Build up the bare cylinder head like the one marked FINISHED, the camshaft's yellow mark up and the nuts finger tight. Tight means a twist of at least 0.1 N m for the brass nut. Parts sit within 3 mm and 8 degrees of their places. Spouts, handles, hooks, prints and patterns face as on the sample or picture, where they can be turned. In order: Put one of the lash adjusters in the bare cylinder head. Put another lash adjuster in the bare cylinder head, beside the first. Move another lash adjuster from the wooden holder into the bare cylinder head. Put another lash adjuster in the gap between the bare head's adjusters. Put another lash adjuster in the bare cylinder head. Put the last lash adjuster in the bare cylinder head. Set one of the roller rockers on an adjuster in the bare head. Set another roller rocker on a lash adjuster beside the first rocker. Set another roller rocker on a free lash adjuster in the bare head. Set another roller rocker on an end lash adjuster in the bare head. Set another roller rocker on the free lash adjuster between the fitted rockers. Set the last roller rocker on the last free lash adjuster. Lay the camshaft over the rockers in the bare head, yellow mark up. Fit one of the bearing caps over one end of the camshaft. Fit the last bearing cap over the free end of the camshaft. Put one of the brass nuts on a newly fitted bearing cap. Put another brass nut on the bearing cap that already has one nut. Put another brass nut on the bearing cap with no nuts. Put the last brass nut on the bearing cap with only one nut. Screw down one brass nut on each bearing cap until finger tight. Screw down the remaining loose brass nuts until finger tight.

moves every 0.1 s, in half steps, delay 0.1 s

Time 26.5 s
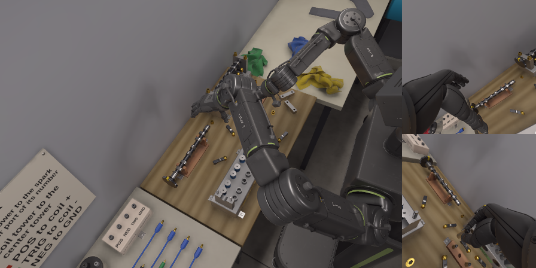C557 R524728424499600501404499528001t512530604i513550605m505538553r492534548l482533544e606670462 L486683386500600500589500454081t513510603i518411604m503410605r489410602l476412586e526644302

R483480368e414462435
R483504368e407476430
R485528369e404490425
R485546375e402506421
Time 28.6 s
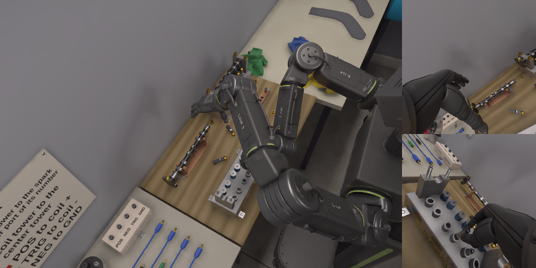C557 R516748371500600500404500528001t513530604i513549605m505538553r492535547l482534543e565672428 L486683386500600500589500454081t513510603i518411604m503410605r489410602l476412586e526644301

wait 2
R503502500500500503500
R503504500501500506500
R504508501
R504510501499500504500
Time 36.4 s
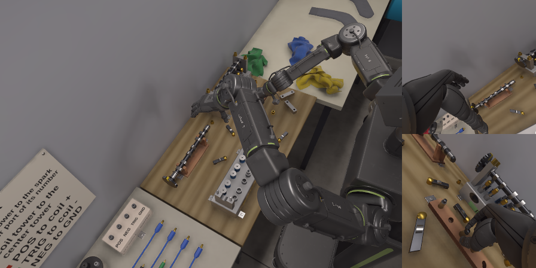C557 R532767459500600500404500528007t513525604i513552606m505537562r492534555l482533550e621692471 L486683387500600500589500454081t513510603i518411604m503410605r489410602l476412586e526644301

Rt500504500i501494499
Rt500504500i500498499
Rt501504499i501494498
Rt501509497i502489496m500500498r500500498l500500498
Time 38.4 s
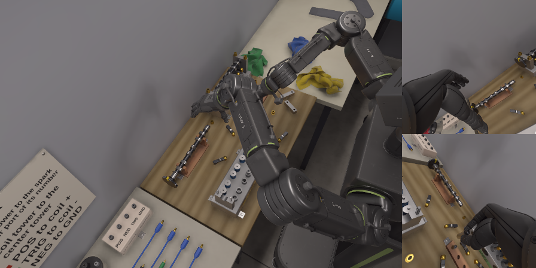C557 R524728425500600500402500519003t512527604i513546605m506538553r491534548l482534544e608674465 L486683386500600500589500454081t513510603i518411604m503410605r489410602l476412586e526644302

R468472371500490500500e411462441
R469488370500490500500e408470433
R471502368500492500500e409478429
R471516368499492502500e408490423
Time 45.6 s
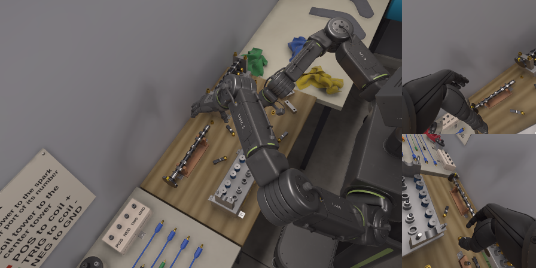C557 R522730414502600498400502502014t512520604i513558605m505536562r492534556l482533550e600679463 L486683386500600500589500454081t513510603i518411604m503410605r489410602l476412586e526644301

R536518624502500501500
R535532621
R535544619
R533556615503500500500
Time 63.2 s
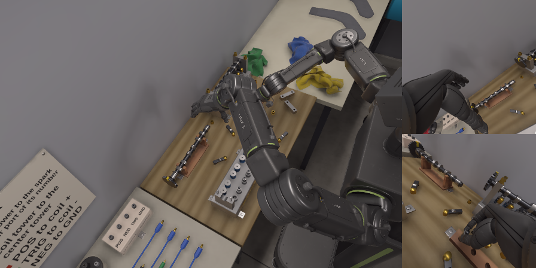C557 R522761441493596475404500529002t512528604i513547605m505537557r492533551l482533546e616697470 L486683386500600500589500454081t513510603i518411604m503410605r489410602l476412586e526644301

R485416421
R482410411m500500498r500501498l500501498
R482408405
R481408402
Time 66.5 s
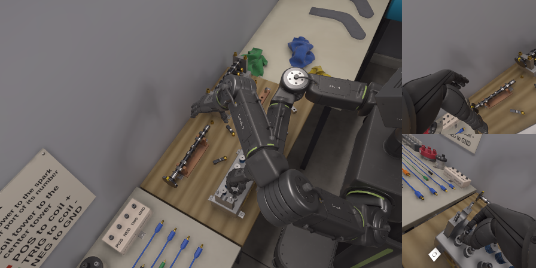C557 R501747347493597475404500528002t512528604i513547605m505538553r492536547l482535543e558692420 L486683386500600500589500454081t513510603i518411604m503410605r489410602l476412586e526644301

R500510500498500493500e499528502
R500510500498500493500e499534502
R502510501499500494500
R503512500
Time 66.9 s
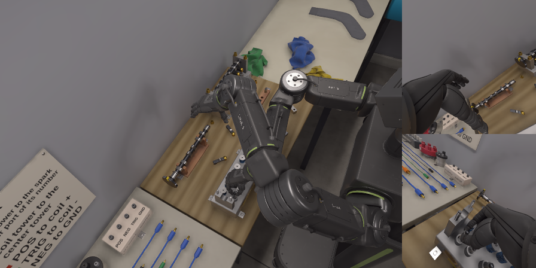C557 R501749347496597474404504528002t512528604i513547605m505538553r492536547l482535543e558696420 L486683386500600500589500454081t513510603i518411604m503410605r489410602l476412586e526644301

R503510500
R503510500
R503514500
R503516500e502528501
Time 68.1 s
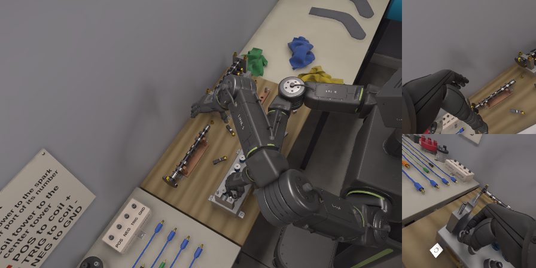C557 R501755347498597475404505528002t513528604i513547605m505538553r492536547l482535543e558704420 L486683386500600500589500454081t513510603i518411604m503410605r489410602l476412586e526644301

R503502500t500501500i500500501
Rt500499500i500501500
Rt500498500i500501499
R502498501t500497500i500501499
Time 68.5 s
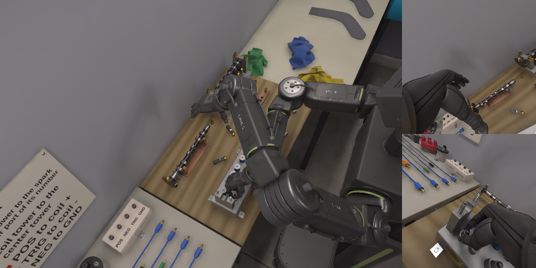C557 R501755347498597475404505528004t513527605i513549606m505538553r492536547l482535543e558704420 L486683386500600500589500454081t513510603i518411604m503410605r489410602l476412586e526644301

R502494501t500497500i500503499
R503480503t500493500i499510500m500499503r500500502l500500502
R505466504t500495500i499509500r500499503l500499503
R507454516503498500500t500497500m500499506r500498506l501498505e505468517
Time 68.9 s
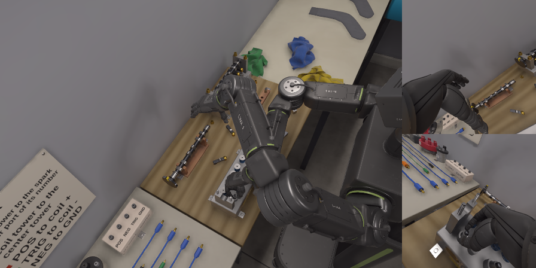C557 R501753347497597475404505528012t513522605i513554605m505537554r492536548l481535543e558703420 L486683386500600500589500454081t513510603i518411604m503410605r489410602l476412586e526644301

R514446534506496499500i500502500m500500504r500499504l500499503e510434526
R524446566508496499500m500500504l500500503e524408550
R534450595511494499500m500501503r500500502l500500502e540412574
R542452614513494497500m500500502e553434587
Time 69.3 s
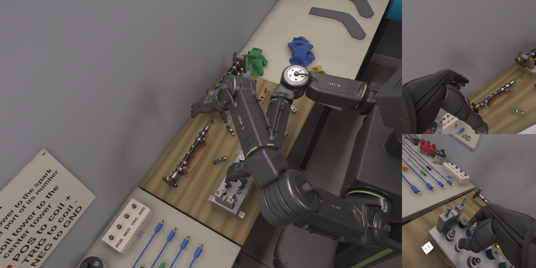C557 R503745354498597478404504527015t513520604i513559606m505537559r492534552l482533548e559694425 L486683386500600500589500454081t513510603i518411604m503410605r489410602l476412586e526644301

R544454621513494497500m500500502e563438587
R545454622513494497500r500500502l501500501e573436585
R545456622514494496500e580444583
R545460622514492496500m500500501e584460578
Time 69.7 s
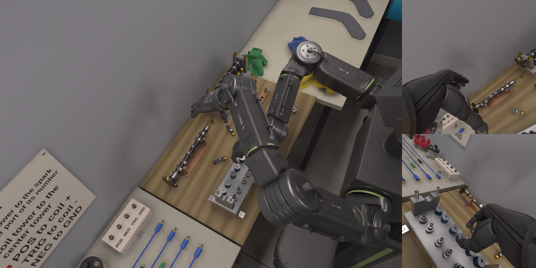C557 R510737375499599485403503524015t513520605i513559606m505537562r492534554l482533549e570682440 L486683386500600500589500454081t513510603i518411604m503410605r489410602l476412586e526644301

R544466623514492496500e589474577
R544472626513492497500e594486574
R544476626513494497500e598494569
R546484627514494499500e600502563
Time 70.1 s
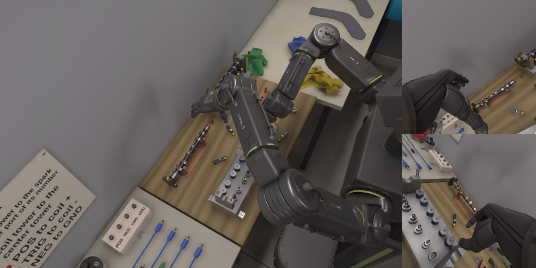C557 R518732397501600492402503519015t513520605i513559606m505537562r492534555l482533550e585676453 L486683386500600500589500454081t513510603i518411604m503410605r489410602l476412586e526644301

R546490627514494499500e601508556
R546494627514494499500
R546498625514494499500
R546504625514494499500
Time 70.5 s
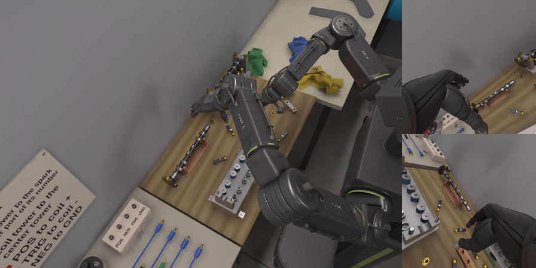C557 R525730419502600500401502516015t513520605i513559606m505537562r492534555l482533550e603677464 L486683386500600500589500454081t513510603i518411604m503410605r489410602l476412586e526644301

R546510625514492499500
R544520623514492499500
R544528621514494499500
R542540619514494499500
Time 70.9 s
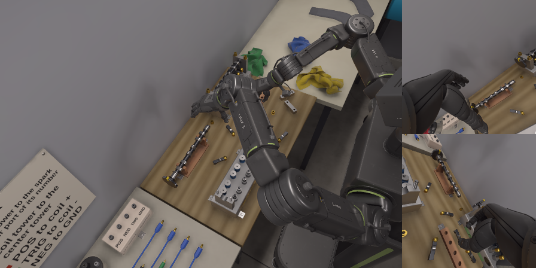C557 R533732441502600508401501512015t513520605i513559606m505537562r492534555l482533550e620683470 L486683386500600500589500454081t513510603i518411604m503410605r489410602l476412586e526644301

R540548615514494499500
R541558611514494499500
R541564608513494500500
R540566607514494501500
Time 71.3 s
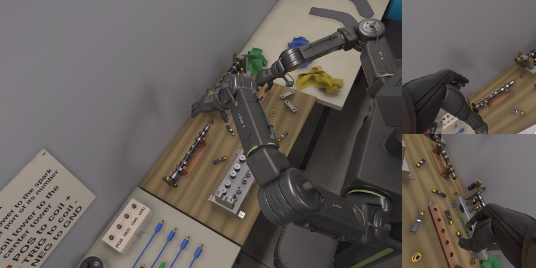C557 R540741461503599515400501508015t513520605i513559606m505537562r492534555l482533550e633690471 L486683387500600500589500454081t513510603i518411604m503410605r489410602l476412586e526644301

R538566603514494501500
R534560592513494500500
R529550578510496500500e518512497
R522536556507496501500e510502498
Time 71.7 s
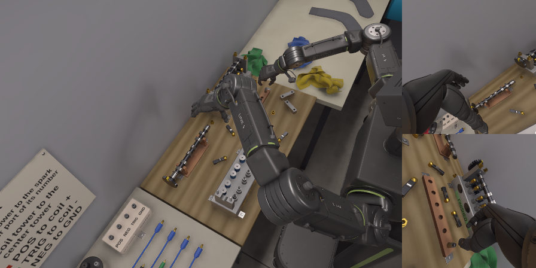C557 R546752479501597522400500504015t513520605i513559606m505537562r492534555l482533550e642695471 L486683387500600500589500454081t513510603i518411604m503410605r489410602l476412586e526644302

R515522538507498501500e506500499
R508512519
R505504507
hold
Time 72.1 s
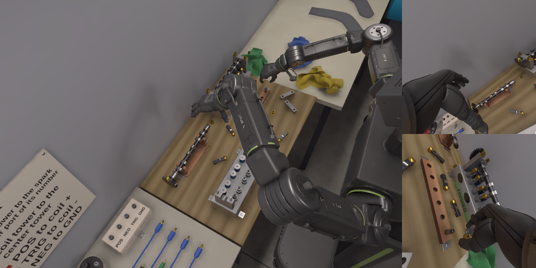C557 R548757486501597526400500503015t513520605i513559606m505537562r492534555l482533550e643696471 L486683387500600500589500454081t513510603i518411604m503410605r489410602l476412586e526644301

hold
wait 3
R498496493
hold
hold
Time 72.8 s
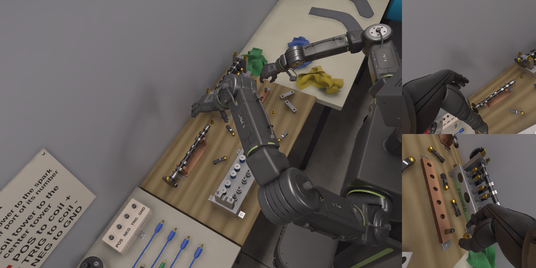C557 R548757486501597526400500503015t513520605i513559606m505537562r492534555l482533550e644696471 L486683387500600500589500454081t513510603i518411604m503410605r489410602l476412586e526644302

R501498496
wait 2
R501510493
R499522489
R500532487
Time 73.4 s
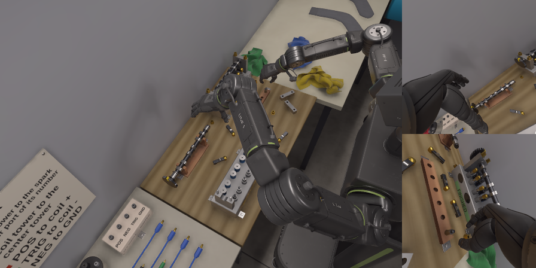C557 R548757486501597526400500503015t513520605i513559606m505537562r492534555l482533550e643696471 L486683387500600500589500454081t513510603i518411604m503410605r489410602l476412586e526644302

R499534489
R500532490
R501528493
R502524494
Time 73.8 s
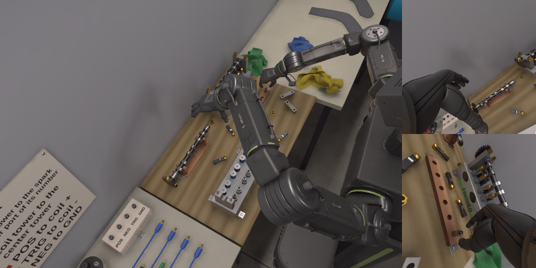C557 R548763484501597526400500503015t513520605i513559606m505537562r492534555l482533550e642697471 L486683387500600500589500454081t513510603i518411604m503410605r489410602l476412586e526644302

R501522496
hold
R500506497
hold
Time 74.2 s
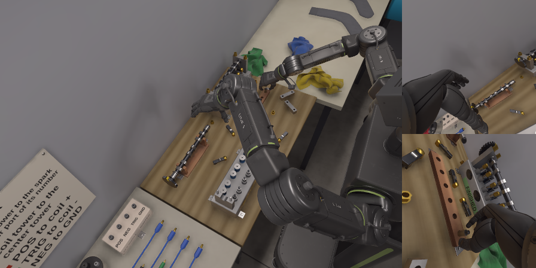C557 R548767484501597526400500503015t513520605i513559606m505537562r492534555l482533550e641698471 L486683387500600500589500454081t513510603i518411604m503410605r489410602l476412586e526644302

hold
hold
Rt500505500i500494500
hold
Rt500505500i500494500
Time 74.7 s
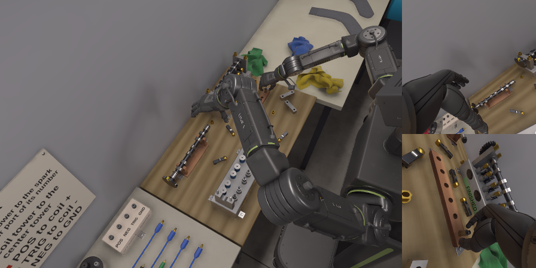C557 R548767484501597526400500503012t513522605i513556606m505537562r492534555l482533550e641698471 L486683387500600500589500454081t513510603i518411604m503410605r489410602l476412586e526644301

Rt500504500i501494500
Rt500504500i501494500
Rt500504500i501494500
Rt500505500i501494500
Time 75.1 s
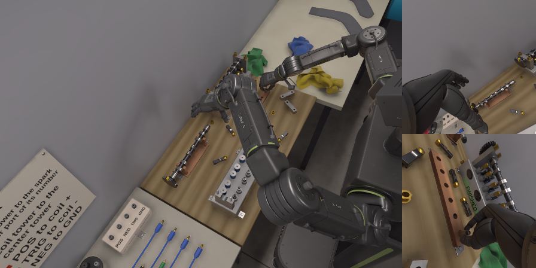C557 R548767484501597526400500503004t513527605i514550606m505537562r492534555l482533550e641698471 L486683387500600500589500454081t513510603i518411604m503410605r489410602l476412586e526644302

Rt500504499i500495498
Rt501509497i501490496m500500498r500500498l500500499
Rt501513495i502486493m500500497l500500498
R501492498t501514495r500500497
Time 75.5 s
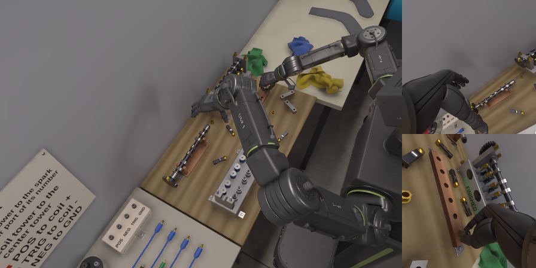C557 R548767484501597526400500503002t513528605i513548606m505537562r492534554l482533549e641698471 L486683387500600500589500454081t513510603i518411604m503410605r489410602l476412586e526644302

R503482497t501515495i502486495m500500497l500500498
R501466496m500500497r500500498l501500498
R499454494r500500498
R498438483
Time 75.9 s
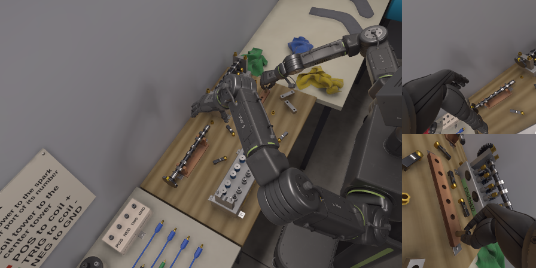C557 R548764484501597526400500503001t512528604i513548606m505537558r492534552l483533547e641698471 L486683387500600500589500454081t513510603i518411604m503410605r489410602l476412586e526644301

R494422467i503485494m500500497r500500498l500500498
R490408448
R486396435
R485390426t503514495m500500498r499501498l500501498e484468500
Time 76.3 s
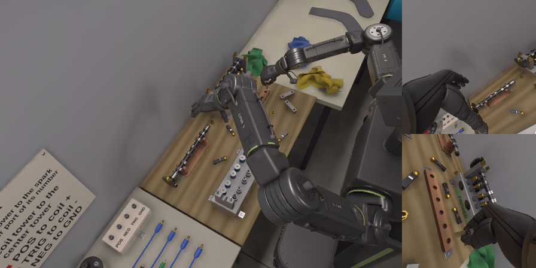C557 R546751478501597526400500503001t512528604i515547606m505537555r492534550l483533545e643695471 L486683387500600500589500454081t513510603i518411604m503410605r489410602l476412586e526644302

R485390423e479464501
R484396418e469460500
R482408408e459460500
R479422396m500501499r500501499l500501499e449458500
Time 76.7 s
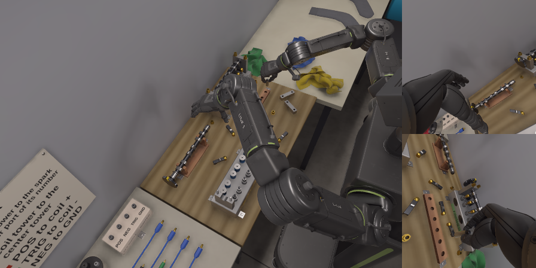C557 R544732465501597526400500503001t512529604i515547606m506537553r491535548l482534543e640690471 L486683387500600500589500454081t513510603i518411604m503410605r489410602l476412586e526644302

R475440385e437454498
R474458376
R472476372
R472488369e406454483
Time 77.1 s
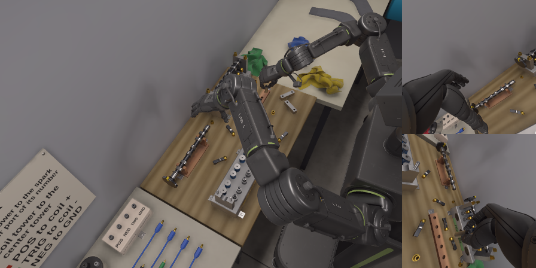C557 R539723446501596526400500503002t512529604i515547606m505538553r492536547l482535542e630682470 L486683387500600500589500454081t513510603i518411604m503410605r489410602l476412586e526644302

R473494368t504514496e400436468
R473498368499498502500e400420452
R475498369e400412437
R475498369e400412424
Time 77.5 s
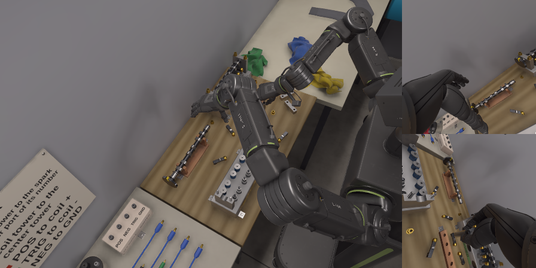C557 R534722423501597526400500503002t513528605i515547606m506538553r492536547l482535542e613672465 L486683387500600500589500454081t513510603i518411604m503410605r489410602l476412586e526644302

R475498369e402414408
R474502371e402432402
R475508372e406444393
R477532389e414464400
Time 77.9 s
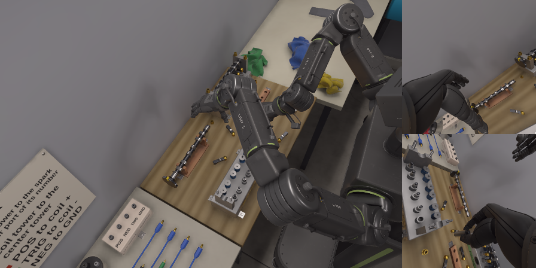C557 R529722401500596526400500503002t513528605i515547606m505538553r492536547l482535542e596657451 L486683386500600500589500454081t513510603i518411604m503410605r489410602l476412586e526644302

R483568416e419496419
R492596450
R498608477
R501598493e448566497
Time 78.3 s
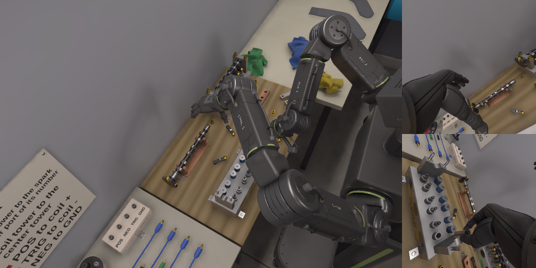C557 R526734387501596526400500503002t513528605i515547606m506538553r492536547l482535542e582654436 L486683386500600500589500454081t513510603i518411604m503410605r489410602l476412586e526644302

R504576498t504514495e462558503
R504550498
hold
R503510500
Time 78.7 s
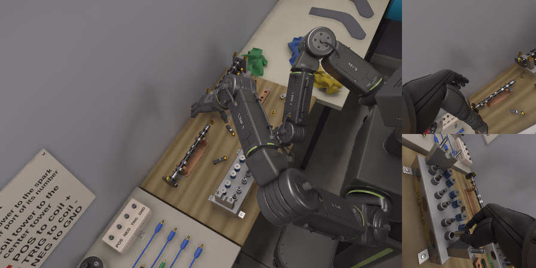C557 R526747387500597526400500502002t515528605i515547606m506538553r492536547l482535542e574664435 L486683386500600500589500454081t513510603i518411604m503410605r489410602l476412586e526644301

hold
hold
hold
hold
hold
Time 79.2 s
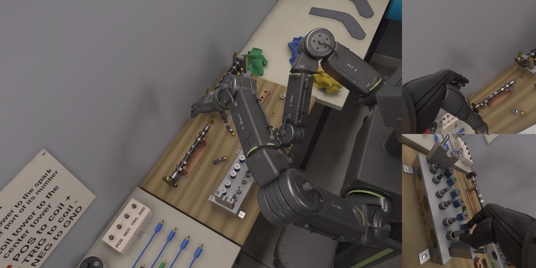C557 R526747387500597526400500502002t515528605i515547606m506538553r492536547l482535542e573665435 L486683386500600500589500454081t513510603i518411604m503410605r489410602l476412586e526644301

R503498503
hold
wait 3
R503502500501500498500t501514495
R502506501503500497500
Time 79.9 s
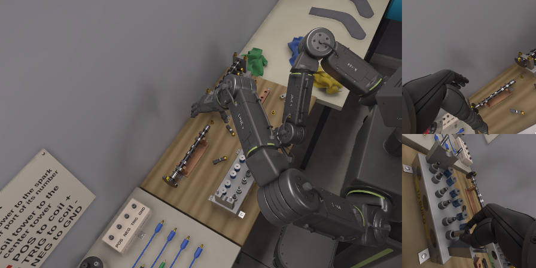C557 R526747387500597526400500502002t515528605i515547606m505538553r492536547l482535542e574665436 L486683386500600500589500454081t513510603i518411604m503410605r489410602l476412586e526644301

R502510501504500495500
R499510502
R500510500
R503510500
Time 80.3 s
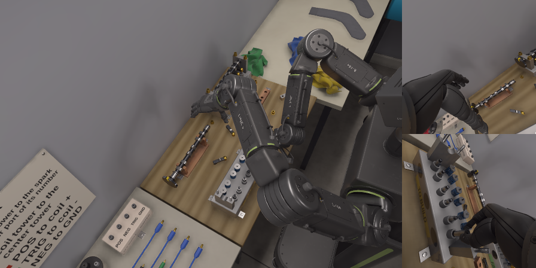C557 R526749387502596527400502502002t515528605i515547606m506538553r492536547l482535542e573665435 L486683386500600500589500454081t513510603i518411604m503410605r489410602l476412586e526644301

R503510500
R503512500
R503514500
R503516500
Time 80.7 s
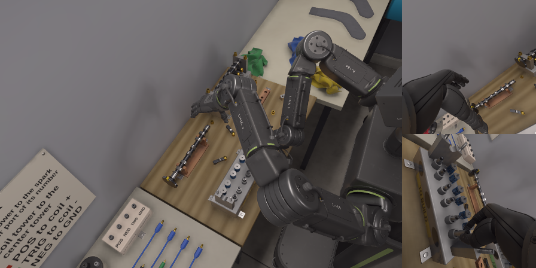C557 R526751387502596527400502502002t515528605i515547606m506538553r492536547l482535542e572667435 L486683386500600500589500454081t513510603i518411604m503410605r489410602l476412586e526644301

R503516500
R503516500
R503512500
hold
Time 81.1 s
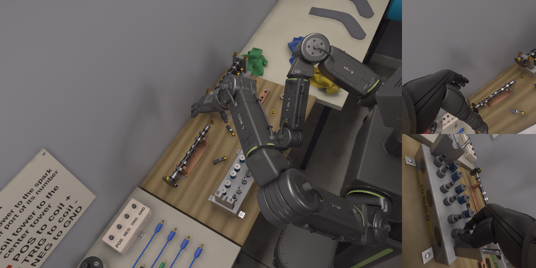C557 R526754387502596527400502502002t515528605i515548606m506538553r492536547l482535542e571669434 L486683386500600500589500454081t513510603i518411604m503410605r489410602l476412586e526644301

hold
hold
R503500500t500510497i500489496
Rt500504499i500496499
Rt500499500i500501500
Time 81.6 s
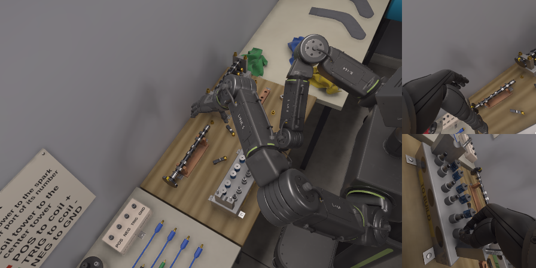C557 R526755387502596527400502502002t515528605i515548606m506538553r492536547l482535542e570670434 L486683386500600500589500454081t513510603i518411604m503410605r489410602l476412586e526644301

Ri501501500
Rt501498500i501501500
R502496501t500497500i500502500
R503484500t500494500i500507499m500500502r500500501l500499501
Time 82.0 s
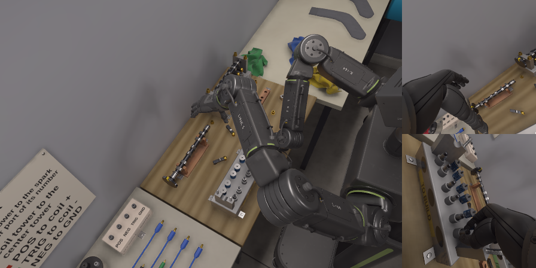C557 R526755387503596527400502502005t515526605i515550606m506538553r492536547l482535542e570670434 L486683386500600500589500454081t513510603i518411604m503410605r489410602l476412586e526644301

R500470500t499494500i499508499m500499505r500498503l501498502
R490456502494494501500t498497500i498506499r500499505l500499503e524474515
R479452506487490500500m500500505r500499503l500499503e533476526
R481462508m500500505r500500502l500499505
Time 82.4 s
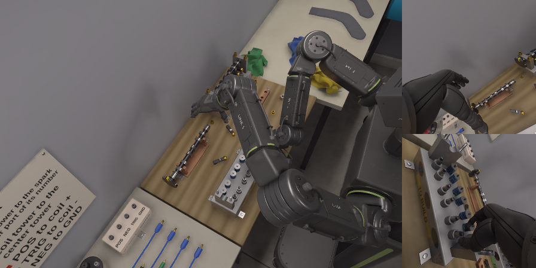C557 R525750388502597526400502501014t514521605i513557605m506537557r492534551l482534545e572667435 L486683386500600500589500454081t513510603i518411604m503410605r489410602l476412586e526644301

R489478504492494501500r500500502
Rm500499503
R500498500m500500501r500500502
Rm500500501r500500502l500500501
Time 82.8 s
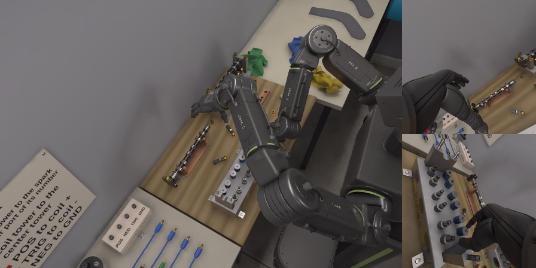C557 R523746388501598521400502497013t513521605i513558605m506537562r492534553l482532549e576665439 L486683386500600500589500454081t513510603i518411604m503410605r489410602l476412586e526644301

hold
Rr500500502
R496498502t500497500i500503500
R463488511490492500500t500491500i500508500
R426482522478484498500t500486500i500513500
R397484532470478499500t500483500i500517500
